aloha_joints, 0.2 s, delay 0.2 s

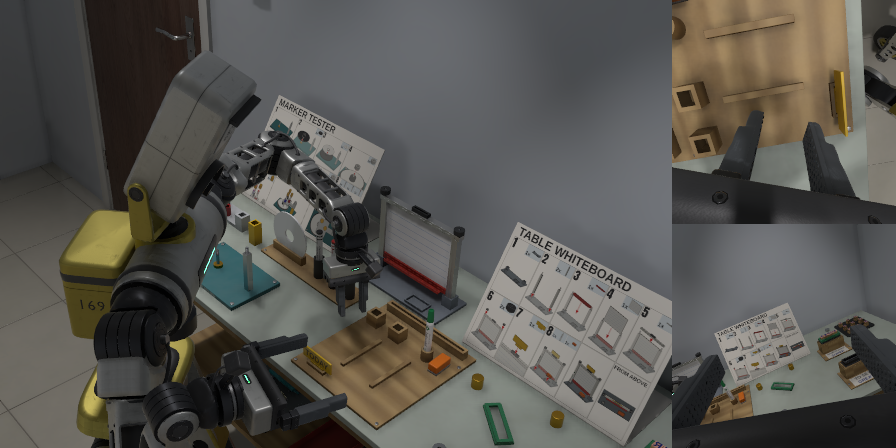R joints 12 39 52 139 -84 82 2, 345 -298 480, 81 58 -7, 57 -82 -10, 110. L joints 45 74 -59 127 -105 79 -13, 337 270 137, 6 -12 -99, -89 -45 0, 36. Torso joints 443. Base. Camera 468 -1180 1310, -10 83 -55, 99 13 2
[0.783, 1.290, -1.029, 2.215, -1.831, 1.386, -0.232, 0.33, 0.215, 0.677, 0.912, 2.429, -1.458, 1.440, 0.039, 1.00, 0.443, 0.000, 0.000, 0.000]

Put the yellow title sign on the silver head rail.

[0.609, 1.289, -1.110, 2.408, -2.131, 1.282, 0.306, 0.33, 0.214, 0.677, 0.913, 2.429, -1.458, 1.440, 0.039, 1.00, 0.443, 0.000, 0.000, 0.000]
